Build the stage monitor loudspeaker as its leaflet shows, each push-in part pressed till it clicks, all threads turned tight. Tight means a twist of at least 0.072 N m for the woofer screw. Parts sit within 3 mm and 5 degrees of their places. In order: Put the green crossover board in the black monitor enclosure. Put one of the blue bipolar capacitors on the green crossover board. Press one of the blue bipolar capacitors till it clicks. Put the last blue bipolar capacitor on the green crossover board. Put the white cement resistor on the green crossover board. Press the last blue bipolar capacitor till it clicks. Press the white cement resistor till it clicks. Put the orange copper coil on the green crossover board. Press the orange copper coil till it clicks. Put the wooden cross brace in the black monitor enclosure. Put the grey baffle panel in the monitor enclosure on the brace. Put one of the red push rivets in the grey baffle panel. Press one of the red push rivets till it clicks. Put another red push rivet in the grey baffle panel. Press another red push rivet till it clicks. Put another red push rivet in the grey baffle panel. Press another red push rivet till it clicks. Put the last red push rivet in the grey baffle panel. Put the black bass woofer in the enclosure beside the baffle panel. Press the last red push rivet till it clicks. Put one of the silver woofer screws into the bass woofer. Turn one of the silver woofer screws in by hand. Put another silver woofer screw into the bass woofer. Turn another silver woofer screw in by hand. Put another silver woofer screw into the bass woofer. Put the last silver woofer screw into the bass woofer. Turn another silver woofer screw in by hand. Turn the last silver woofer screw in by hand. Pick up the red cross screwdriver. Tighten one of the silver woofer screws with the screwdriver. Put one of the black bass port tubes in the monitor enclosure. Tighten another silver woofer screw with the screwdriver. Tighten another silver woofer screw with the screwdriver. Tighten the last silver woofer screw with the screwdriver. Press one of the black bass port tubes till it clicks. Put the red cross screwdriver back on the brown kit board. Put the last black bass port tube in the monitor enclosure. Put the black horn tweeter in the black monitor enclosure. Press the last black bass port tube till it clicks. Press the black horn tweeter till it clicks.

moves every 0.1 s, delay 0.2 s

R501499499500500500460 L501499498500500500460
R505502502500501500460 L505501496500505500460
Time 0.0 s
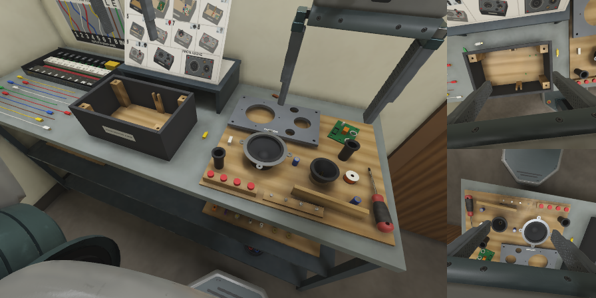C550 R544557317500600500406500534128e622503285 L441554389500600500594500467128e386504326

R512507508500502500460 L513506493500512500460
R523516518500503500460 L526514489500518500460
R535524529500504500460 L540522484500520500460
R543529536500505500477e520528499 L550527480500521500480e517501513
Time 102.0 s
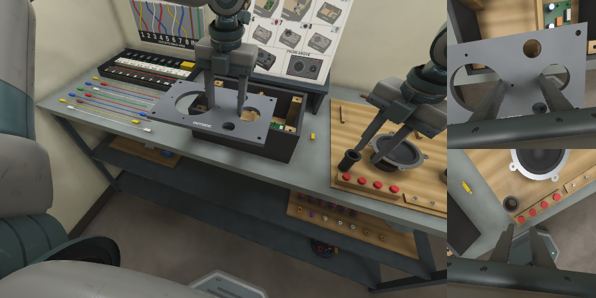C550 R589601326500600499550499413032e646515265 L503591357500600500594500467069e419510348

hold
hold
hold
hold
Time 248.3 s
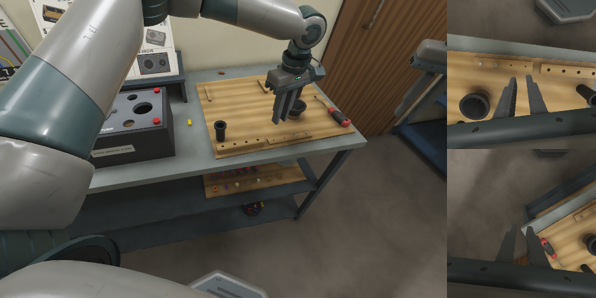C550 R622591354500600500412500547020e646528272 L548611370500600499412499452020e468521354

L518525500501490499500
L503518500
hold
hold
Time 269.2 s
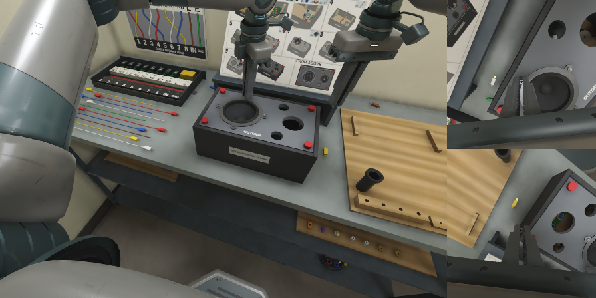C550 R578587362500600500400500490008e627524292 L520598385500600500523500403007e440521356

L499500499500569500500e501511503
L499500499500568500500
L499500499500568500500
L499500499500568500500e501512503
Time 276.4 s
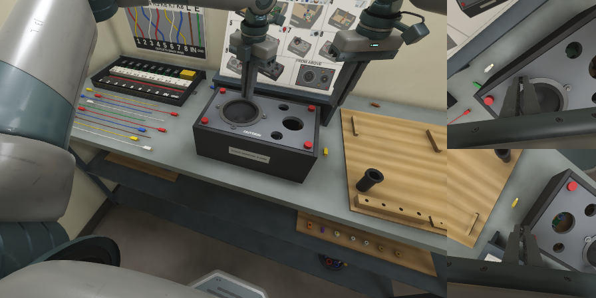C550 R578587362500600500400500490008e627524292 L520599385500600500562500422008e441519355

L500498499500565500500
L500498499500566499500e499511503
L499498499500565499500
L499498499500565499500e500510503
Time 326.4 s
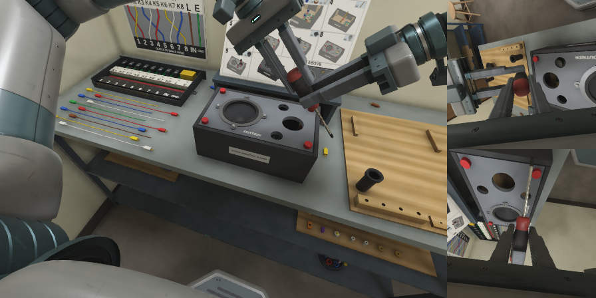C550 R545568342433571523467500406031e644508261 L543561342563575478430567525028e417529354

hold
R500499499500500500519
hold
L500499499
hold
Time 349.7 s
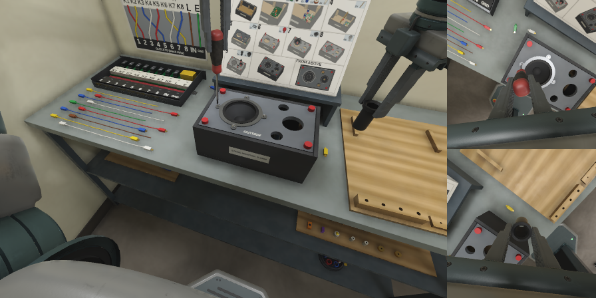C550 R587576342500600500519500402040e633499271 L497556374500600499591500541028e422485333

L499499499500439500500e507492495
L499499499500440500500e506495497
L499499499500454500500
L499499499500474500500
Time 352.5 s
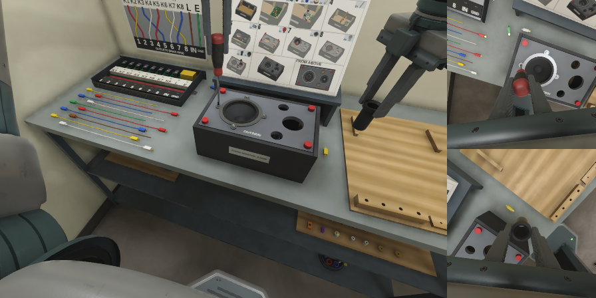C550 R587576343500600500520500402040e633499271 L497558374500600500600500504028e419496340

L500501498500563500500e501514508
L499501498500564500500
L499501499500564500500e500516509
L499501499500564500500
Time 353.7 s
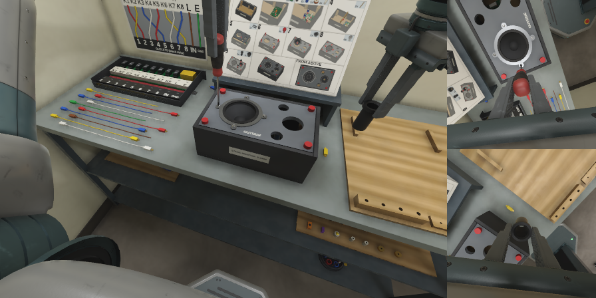C550 R587576342500600500519500402040e633499271 L497558374500600500436500423028e419510348

L499500499500564500500e503513506
L499500499500563500500
L499500499500563500500e502506503
L499500499500563500500e502501501
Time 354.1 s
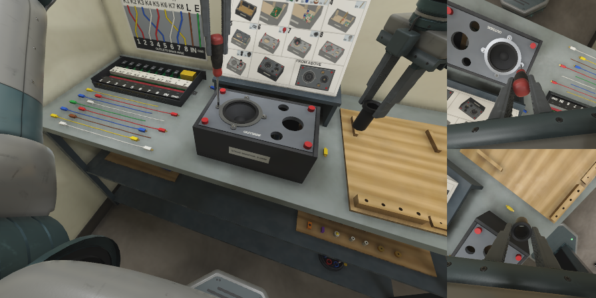C550 R587576342500600500519500402040e633499271 L497558374500600500400500490028e419515350

L500500500500561500500
L500500499500544500500
L500500499500524500500
hold
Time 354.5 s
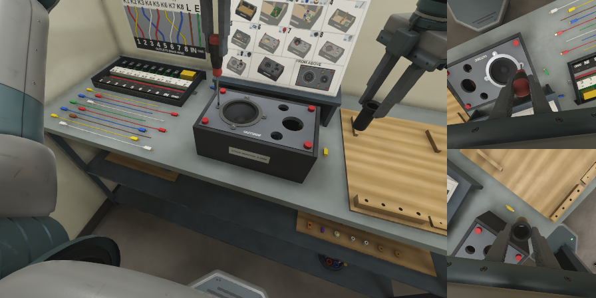C550 R587576342500600500519500402040e633499271 L497558374500600500420500561028e419516350

hold
hold
L500497499e502493498
L500494499500496500500e501486495
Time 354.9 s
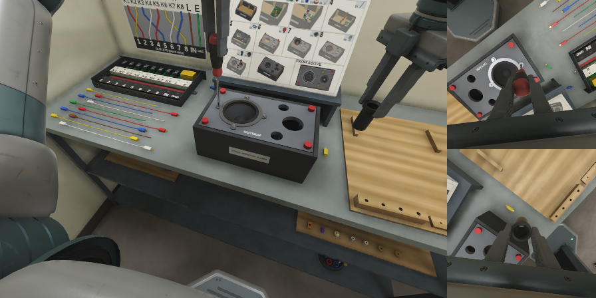C550 R587576342500600500519500402040e633499271 L497558374500600500429500570028e419517351

L500493499500476500500e501480492
L500494498500455500500e500481492
L500497497500439500500e500484493
L499498498500434500500
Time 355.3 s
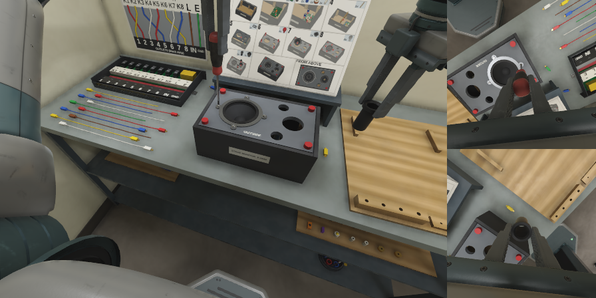C550 R587576342500600500519500402040e633499271 L497557374500600500419500559028e419513349

L500499498500433500500e501487494
L500499499500432500500
L501498498500432500500e503485493
L500498498500432501500
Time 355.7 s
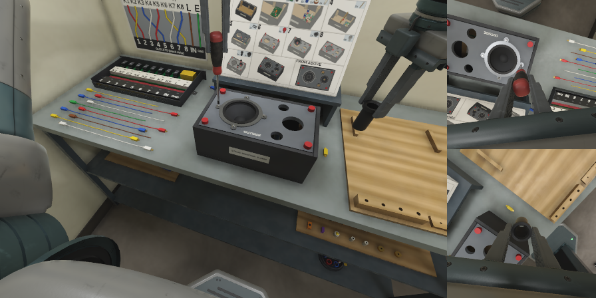C550 R587576342500600500519500402040e633499271 L497557374500600500401500483028e418508346

L500498498500433501500e504484492
L501499499500433500500
L501499499501432500500e504483491
L501499499500432500500
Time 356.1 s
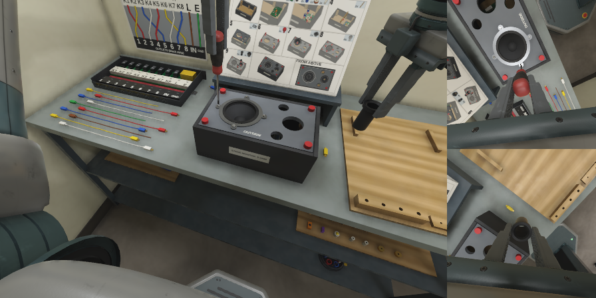C550 R587576342500600500519500402040e633499271 L497557374500600500445500416028e418502344

L500498499500434500500
L500499499500436500500
L500499499500436500500
L500499499500435500500e507485492
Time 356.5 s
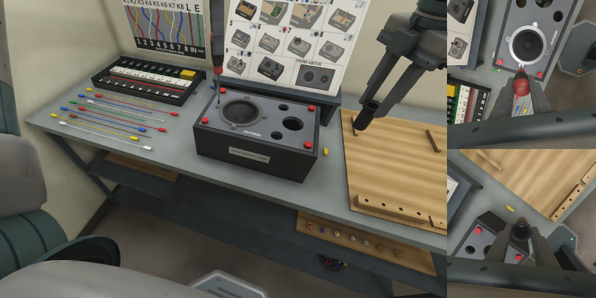C550 R587576342500600500519500402040e633499271 L497557374500600500524500403028e419497340

L500498499500434500500
L500498500500433500500e509481489
L500498500500432500500
L500499500500432500500e510481487
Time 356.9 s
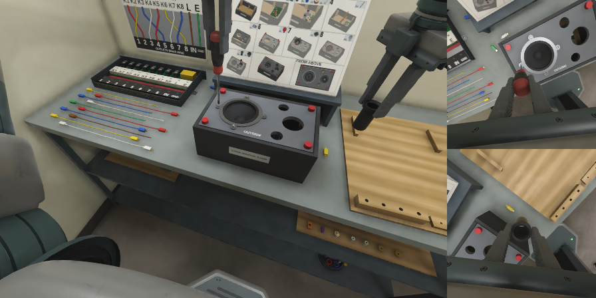C550 R587576342500600500519500402040e633499271 L497557374500600500586500449028e420492337

L499499499500432500500
L499499499500432500500e512480486
L499498499500433500500
L499499499501434500500e515479485
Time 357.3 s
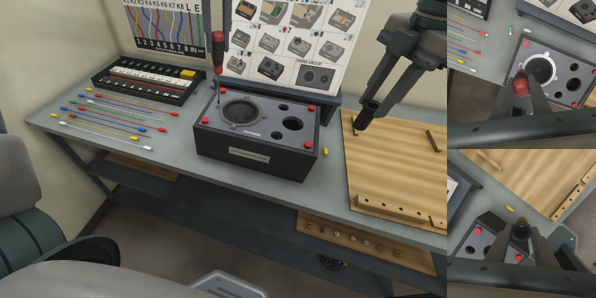C550 R587576342500600500519500402040e633499271 L497557374500600500598500519028e423485333

L499500499501451500500
L499502499501473500500e505497499
L499504499500491500500
L499505499e498511510
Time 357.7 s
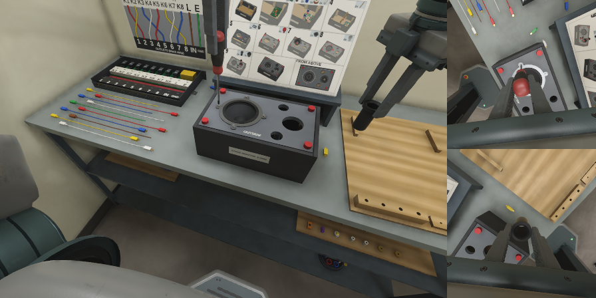C550 R587576343500600500519500402040e633499271 L497557375500600500553500584028e427478327

Le499510509
hold
hold
hold
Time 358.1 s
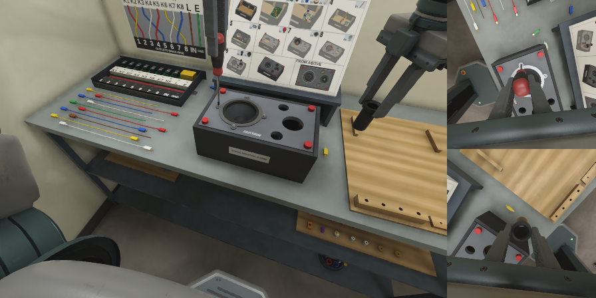C550 R587576343500600500519500402040e633499271 L497558375500600500550500587028e426479329

L500502499500523500500
L500502499500546500500
L500502499500564500500
L500501499499568499500
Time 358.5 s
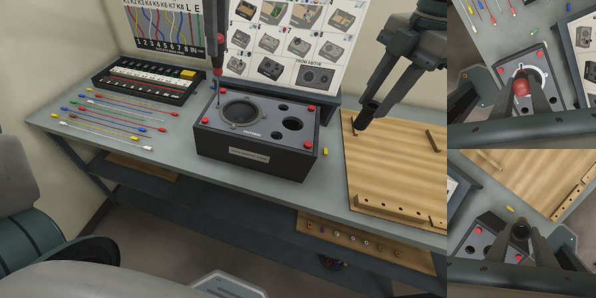C550 R587576343500600500520500402040e633499271 L497558375500600500561500579028e425480330

L499501499500569499500e492525518
L499501499500569499500
L500501499500569500500e496521514
L500501499500569500500
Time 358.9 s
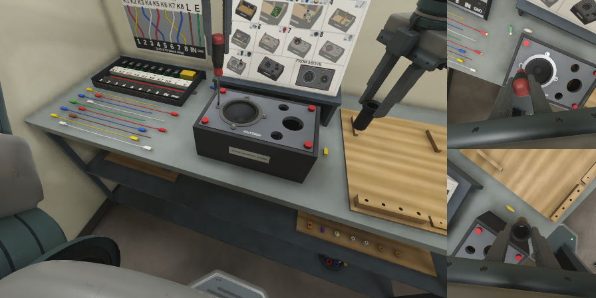C550 R587576343500600500519500402040e633499271 L497558374500600500600500510028e421489336

L500501499500569500500e498520513
L499501498500569500500
L499501498500569499500e498518511
L499501499500569499500
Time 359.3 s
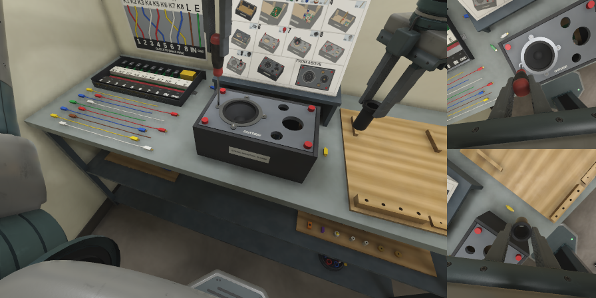C550 R587576343500600500519500402040e633499271 L498558374500600500574500433028e420496340

L499501499500569499500
L499501499500569500500e500518510
L499501499500569500500
L499500499500569500500e501516508
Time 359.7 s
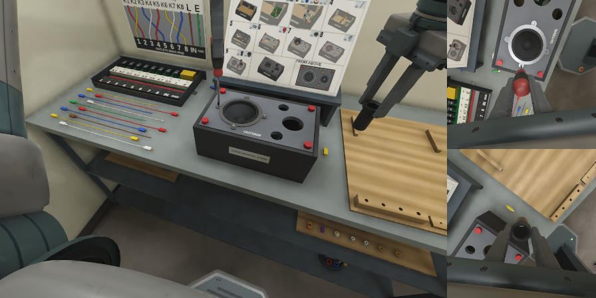C550 R587576343500600500519500402040e633499271 L497558374500600500500500400028e419502344

L499500499500569499500
L498500499500569499500e500516508
L498500499500569499500
L499500499500569500500e502514507
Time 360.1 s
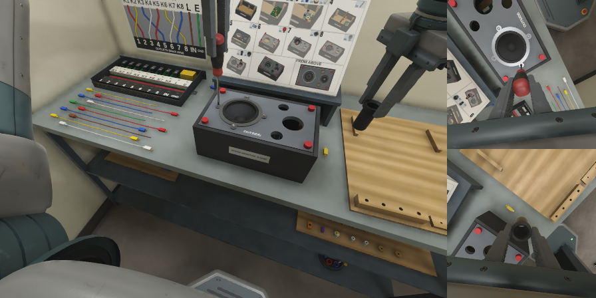C550 R587576342500600500519500402040e633499271 L497558374500600500426500432028e419507346

L499500499500568500500
L500500500500568500500e504514507
L500500500500568500500
L499500500500564500500e504513506
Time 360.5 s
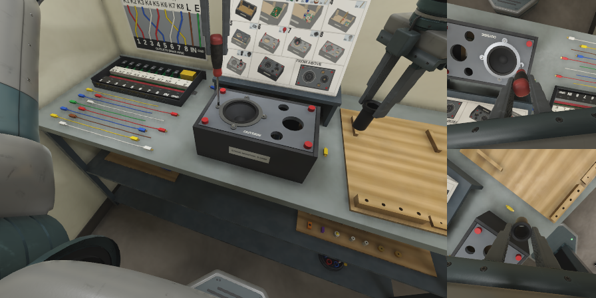C550 R587576342500600500519500402040e633499271 L497558374500600500400500509028e418512348

L499500499500545500500
L499500499500523500500
hold
hold
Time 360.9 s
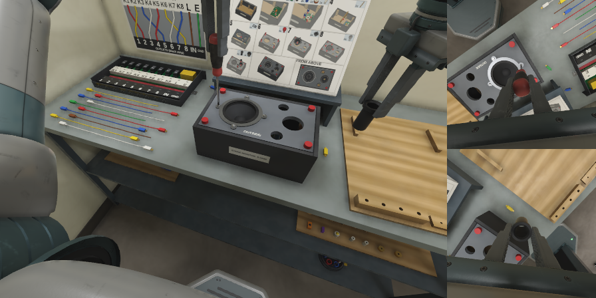C550 R587576342500600500519500402040e633499271 L497558374500600500428500570028e419516350

hold
L500497499e502496499
L500494499500497500500e502488496
L500493498500480500500e501482493
L500493498501459500500e500482493
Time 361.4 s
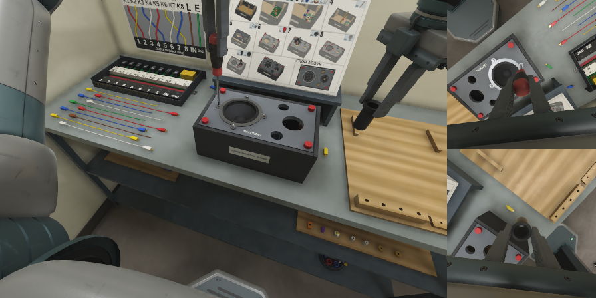C550 R587576342500600500519500402040e633499271 L497558374500600500430500572028e419516350

L500496497501444500500e500485494
L500498498500439500500e501488495
L500499498500439500500
L500499499500439500500e502488494
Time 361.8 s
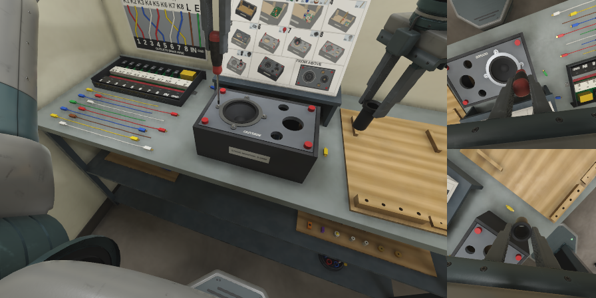C550 R587576342500600500520500402040e633499271 L497557374500600500412500548028e419510348

L500499499500439500500
L500498498500438500500e502486494
L500498498500438500500
L500499498500438500500e503485493
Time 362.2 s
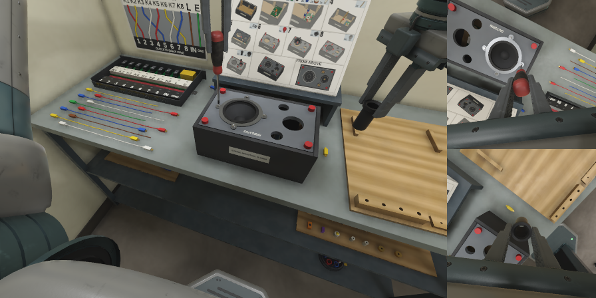C550 R587576342500600500519500402040e633499271 L497557374500600500406500467028e418506345

L501499499500439500500
L501499499500439500500e505485492
L501498499500439500500
L500499499500438500500
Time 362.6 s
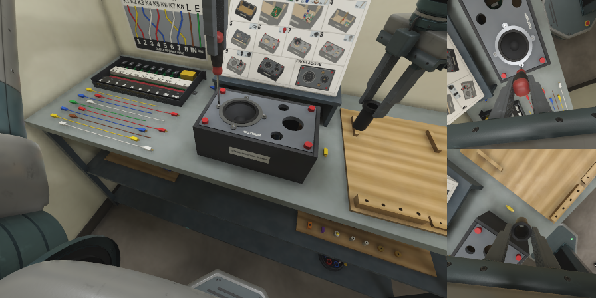C550 R587576342500600500519500402040e633499271 L497557374500600500454500411028e418501343

L500499499500438500500
L500499499500438500500
L500499499500438500500
L500499499500442500500e507486493
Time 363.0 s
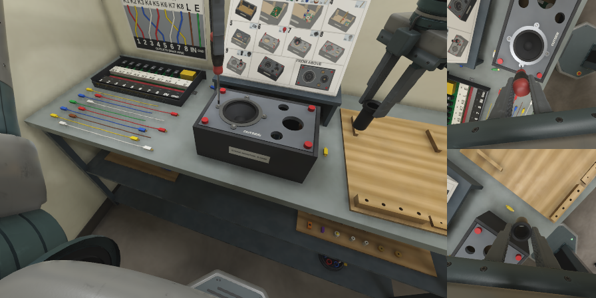C550 R587576342500600500519500402040e633499271 L497557374500600500527500404028e419496340

L500500499500459500500
L500502499
L500504499500494500500
L499505499500503500500
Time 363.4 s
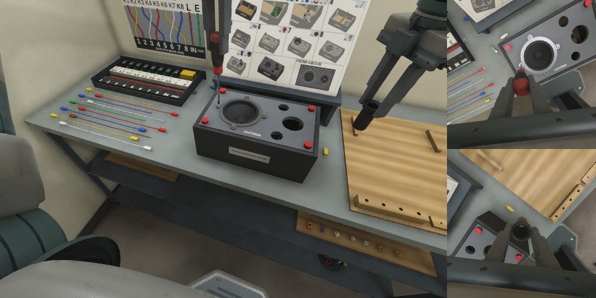C550 R587576342500600500519500402040e633499271 L497557374500600500582500443028e420492337

L499503499500522500500
L499502499500543500500e499514509
L499501499500559500500
L499501499500561500500e499517511
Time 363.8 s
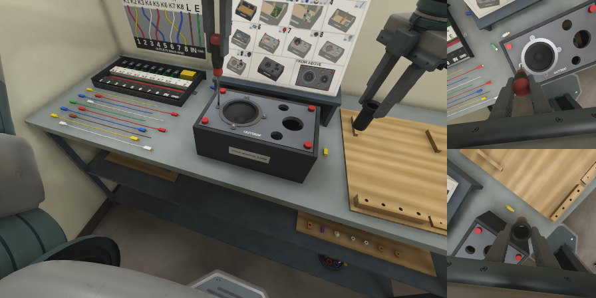C550 R587576343500600500519500402040e633499271 L497558374500600500581500441028e420492338

L499501499500545500500
hold
hold
hold
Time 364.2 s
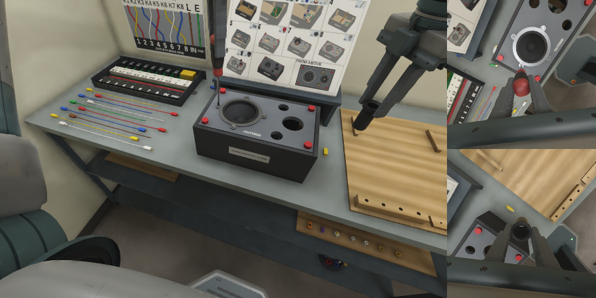C550 R587576343500600500519500402040e633499271 L497558374500600500528500404028e419497341

hold
L500500499500496500500
L500499499500492500500
L500495499500491500500
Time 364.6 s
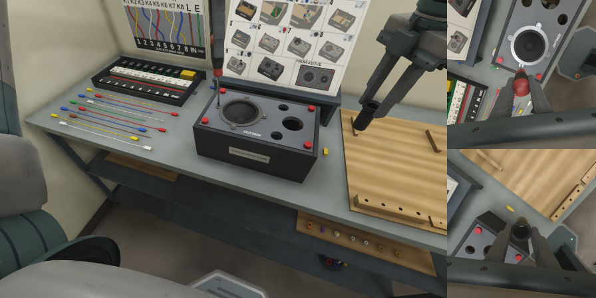C550 R587576343500600500519500402040e633499271 L497558374500600500523500403028e419498341

L500492498
L499491498
hold
hold
